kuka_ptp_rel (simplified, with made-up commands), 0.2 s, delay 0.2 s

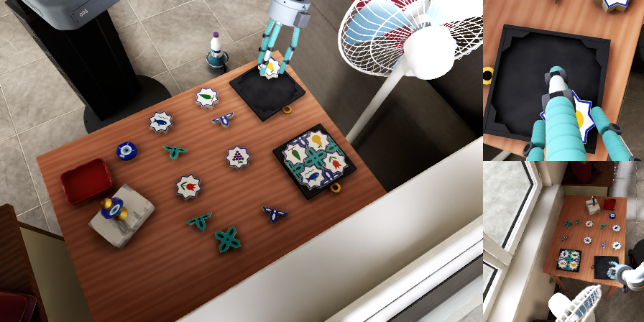R joints -56 23 66 53 -54 88 67, 596 258 59, 10 -48 -87, -77 -60 24, 69. Torso joints 720. Base. Camera 944 -285 836, -24 31 -92, 75 66 2

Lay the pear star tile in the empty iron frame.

PTP_REL {A1 0.05, A2 -0.03, A3 0.50, A4 -0.20, A5 0.11, A6 -0.21, A7 0.45}
GRIP(59.4)
